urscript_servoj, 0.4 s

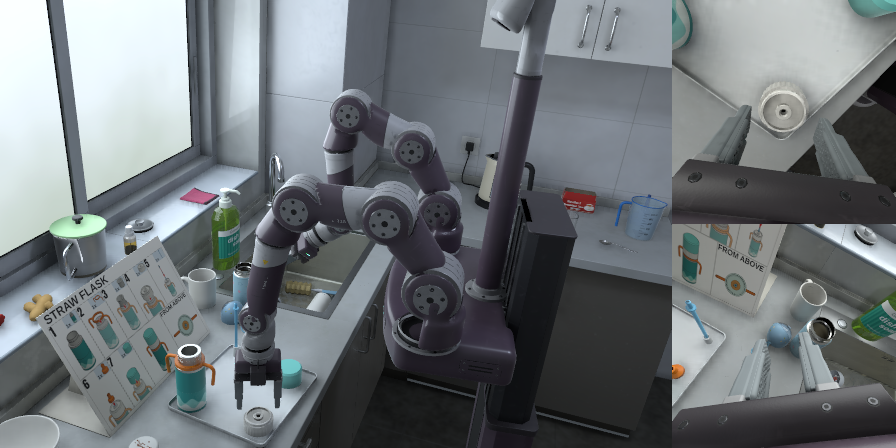R joints 2 28 27 132 0 -58 149, 465 -202 230, 78 -3 -62, 29 -87 41, 34. L joints -4 36 44 89 1 11 110, 397 163 76, -1 0 -100, -96 -28 1, 70. Torso joints 836. Base. Camera 104 1162 995, 13 -90 -42, -98 -18 6
servoj([0.0337, 0.4921, 0.4660, 2.3010, -0.0004, -1.0199, 2.5965]) # right
rq_move(164) # right
servoj([-0.0747, 0.6302, 0.7703, 1.5614, 0.0123, 0.1898, 1.9164]) # left
rq_move(65) # left
set_torso([0.836])
set_base([0.000, 0.000, 0.0000])

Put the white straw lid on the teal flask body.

servoj([0.0337, 0.4925, 0.4655, 2.3001, -0.0004, -1.0188, 2.5965]) # right
servoj([-0.0755, 0.6458, 0.7754, 1.5500, -0.0052, 0.1745, 1.9313]) # left
set_base([0.000, 0.000, 0.0001])
